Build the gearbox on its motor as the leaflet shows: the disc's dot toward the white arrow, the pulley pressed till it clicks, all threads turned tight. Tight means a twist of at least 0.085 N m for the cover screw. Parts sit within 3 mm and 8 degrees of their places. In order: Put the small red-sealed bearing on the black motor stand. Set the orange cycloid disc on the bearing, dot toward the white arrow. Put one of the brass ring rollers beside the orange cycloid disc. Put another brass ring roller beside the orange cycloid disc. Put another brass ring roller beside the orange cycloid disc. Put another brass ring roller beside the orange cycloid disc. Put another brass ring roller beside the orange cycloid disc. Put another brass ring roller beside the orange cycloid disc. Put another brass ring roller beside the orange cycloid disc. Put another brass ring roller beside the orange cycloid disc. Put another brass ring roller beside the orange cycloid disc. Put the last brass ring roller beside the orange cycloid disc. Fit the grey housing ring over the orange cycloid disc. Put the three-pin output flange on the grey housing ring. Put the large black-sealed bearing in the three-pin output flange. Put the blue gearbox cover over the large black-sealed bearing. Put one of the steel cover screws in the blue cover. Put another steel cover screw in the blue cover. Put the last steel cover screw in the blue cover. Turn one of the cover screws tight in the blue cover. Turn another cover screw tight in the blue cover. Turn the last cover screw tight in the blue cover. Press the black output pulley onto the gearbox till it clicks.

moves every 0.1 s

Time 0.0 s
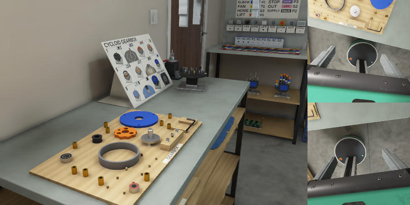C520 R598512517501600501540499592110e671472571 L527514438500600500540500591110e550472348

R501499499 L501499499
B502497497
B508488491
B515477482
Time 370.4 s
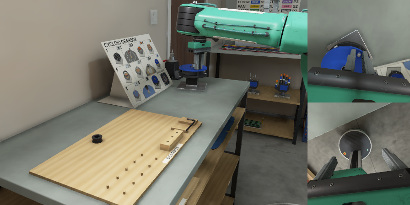C520 R627512557500600500563500578110e699460614 L557574579500600499425500434016e534512489

L500499499501441500500
L500499499501441500500
L500498498500441500500
L500498499500441500500
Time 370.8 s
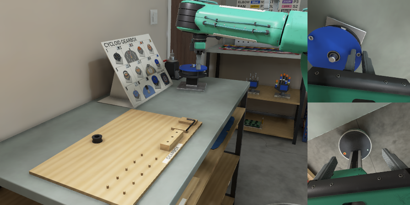C520 R627512557500600500563500578110e699460614 L557574579500600500502500400016e535510489

L500499499500440501500
L501500498500441500500
L501499498500445500500
L500499499500465500500
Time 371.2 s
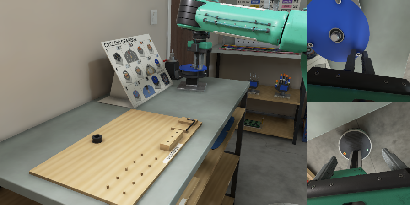C520 R627512557500600500563500578110e699460614 L557574579500600500578500438016e535508489

L500499499500492500484
L500499498500523500500
L501499498500547500500
L501499498500557500500
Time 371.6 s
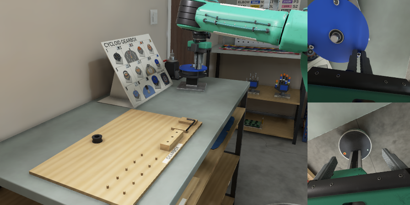C520 R627512557500600500563500578110e699460614 L557574579500600500560500420009e535509489

L501499498500559500500
L501499498500559500500
L501499498500560499500
L501499498499559499500e501503502
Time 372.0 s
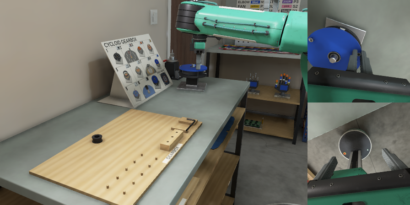C520 R627512557500600500563500578110e699460614 L556574579500600500476500403009e534511488

L501499498500558500500
L501499498500559500500
L501499498500560500500
L501499498500559499500
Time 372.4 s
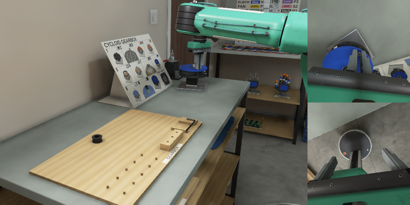C520 R627512557500600500563500578110e699460614 L556574579500600500410500457009e534512488

L501499498500558499500
L501499498500559500500
L501499498500559500500
L501499498499559499500
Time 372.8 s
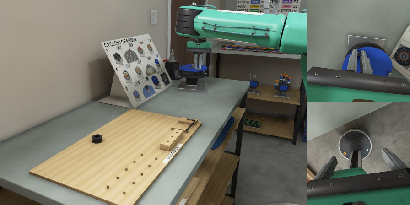C520 R627512557500600500563500578110e699460614 L556574579500600500410499543009e534514488

L501499498499559499500
L501499498500558499500
L501500498500558499500
L501500498500560500500e501500502
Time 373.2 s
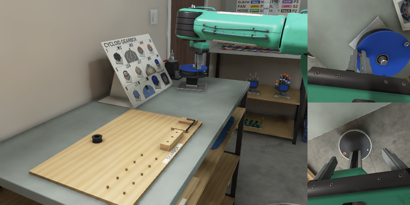C520 R627512557500600500563500578110e699460614 L556574579500600500476500597009e534516488

L502500498500559500500
L502500498499559500500
L502500498499559499500
L502500498499559499500
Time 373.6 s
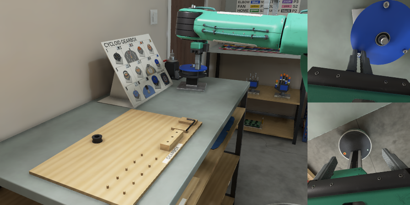C520 R627512557500600500563500578110e699460614 L556574579500600500560500580009e534516489

L502500498500559499500
L501500498500559499500
L501500498499555500500
L501500498499535500500
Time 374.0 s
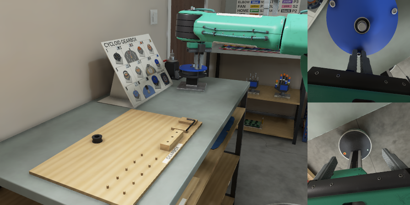C520 R627512557500600500563500578110e699460614 L556574579500600500600500507009e534517489

L501500498500513500500
hold
hold
L501499498500475500510
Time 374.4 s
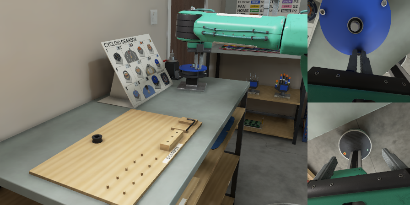C520 R627512557500600500563500578110e699460614 L556574579500600500600501495009e534517488

L501499498500450500508
L501499498500441500500
L501499499500440500500
L500499499500440500500e501496501
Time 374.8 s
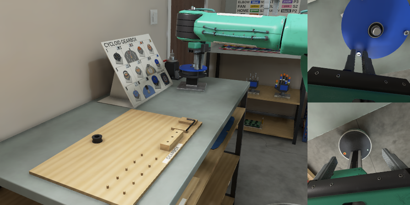C520 R627512556500600500563500578110e699460614 L557574579500600500573500569017e534517489

L500499499501441500500
L500498499501441500500
L500499498500441500500
L500499498500440500500
